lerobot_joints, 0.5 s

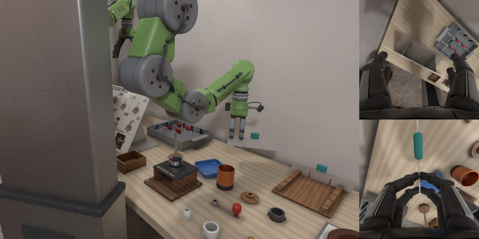R joints 32 -24 68 68 122 145 -89, 395 -397 134, 0 0 -100, -100 1 0, 0, tips 18 -5 145, 18 7 145, -18 7 145, -18 -5 146. L joints 0 70 35 9 118 150 -152, 688 198 416, 0 0 -100, 0 -100 0, 126, tips 18 74 147, 18 -74 147, -18 -74 147, -18 74 147. Torso joints 822. Base. Camera -523 -378 475, 93 22 -30, 24 -97 2
{"right_j1.pos": 32.3, "right_j2.pos": -24.3, "right_j3.pos": 68.1, "right_j4.pos": 67.6, "right_j5.pos": 122.0, "right_j6.pos": 144.9, "right_j7.pos": -89.4, "right_grip.pos": 0, "right_thumb_x.pos": 18.4, "right_thumb_y.pos": -4.9, "right_thumb_z.pos": 145.0, "right_index_x.pos": 18.4, "right_index_y.pos": 6.8, "right_index_z.pos": 145.4, "right_middle_x.pos": -18.4, "right_middle_y.pos": 7.1, "right_middle_z.pos": 145.2, "right_ring_x.pos": -18.4, "right_ring_y.pos": -4.6, "right_ring_z.pos": 145.5, "left_j1.pos": 0.1, "left_j2.pos": 70.1, "left_j3.pos": 34.7, "left_j4.pos": 8.9, "left_j5.pos": 117.8, "left_j6.pos": 150.4, "left_j7.pos": -152.2, "left_grip.pos": 100, "left_thumb_x.pos": 18.4, "left_thumb_y.pos": 74.0, "left_thumb_z.pos": 146.6, "left_index_x.pos": 18.4, "left_index_y.pos": -74.1, "left_index_z.pos": 146.5, "left_middle_x.pos": -18.4, "left_middle_y.pos": -74.1, "left_middle_z.pos": 146.5, "left_ring_x.pos": -18.4, "left_ring_y.pos": 74.1, "left_ring_z.pos": 146.5, "t1.pos": 822.5, "forward.pos": 0.0, "left.pos": 0.0, "turn_left.pos": 0.0}

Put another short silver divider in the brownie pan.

{"right_j1.pos": 14.0, "right_j2.pos": -17.2, "right_j3.pos": 64.7, "right_j4.pos": 63.3, "right_j5.pos": 123.6, "right_j6.pos": 143.3, "right_j7.pos": -88.2, "right_grip.pos": 0, "right_thumb_x.pos": 18.4, "right_thumb_y.pos": 20.9, "right_thumb_z.pos": 127.8, "right_index_x.pos": 18.4, "right_index_y.pos": -30.5, "right_index_z.pos": 117.2, "right_middle_x.pos": -18.4, "right_middle_y.pos": -30.3, "right_middle_z.pos": 117.9, "right_ring_x.pos": -18.4, "right_ring_y.pos": 33.4, "right_ring_z.pos": 116.5, "left_j1.pos": 0.1, "left_j2.pos": 70.0, "left_j3.pos": 34.9, "left_j4.pos": 8.9, "left_j5.pos": 117.8, "left_j6.pos": 150.4, "left_j7.pos": -152.3, "left_grip.pos": 100, "left_thumb_x.pos": 18.4, "left_thumb_y.pos": 74.0, "left_thumb_z.pos": 146.6, "left_index_x.pos": 18.4, "left_index_y.pos": -74.1, "left_index_z.pos": 146.5, "left_middle_x.pos": -18.4, "left_middle_y.pos": -74.1, "left_middle_z.pos": 146.5, "left_ring_x.pos": -18.4, "left_ring_y.pos": 74.1, "left_ring_z.pos": 146.5, "t1.pos": 822.5, "forward.pos": 0.1, "left.pos": -0.1, "turn_left.pos": 0.0}
